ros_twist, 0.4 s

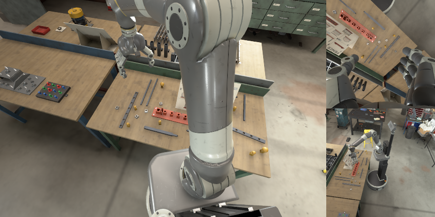R 582 176 543, 0 0 -100, -16 99 0, 119, tips 0 -75 176, 30 67 178, 0 67 178, -30 67 178. Base. Head -10 58. Camera 8 145 1052, 52 -9 -85, -17 -98 0

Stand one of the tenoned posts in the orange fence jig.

twist: {linear: {x: -0.049, y: -0.035, z: -0.155}, angular: {x: 0.01, y: 0.00, z: 0.39}}
gripper: {position: 0.089}
thumb: {thumb_x: 0.000, thumb_y: 0.027, thumb_z: -0.002}
index: {index_x: 0.000, index_y: -0.037, index_z: 0.000}
middle: {middle_x: 0.000, middle_y: -0.037, middle_z: 0.000}
ring: {ring_x: 0.000, ring_y: -0.037, ring_z: 0.000}
cmd_vel: {linear: {x: 0.000, y: 0.000}, angular: {z: 0.000}}
head: {pan: 0.00, tilt: 0.00}
